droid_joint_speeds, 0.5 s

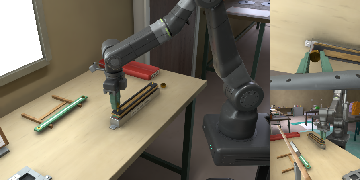R joints -8 32 84 0 63 -154, 554 6 99, 1 0 -100, -30 -95 0, 25. Torso joints 410. Base. Camera 458 975 705, 2 -87 -49, -100 0 -3

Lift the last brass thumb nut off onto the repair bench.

[-0.20, 0.22, -0.28, 0.01, 0.06, 1.93, 1.00, 0.000, 0.000, 0.000, 0.000]
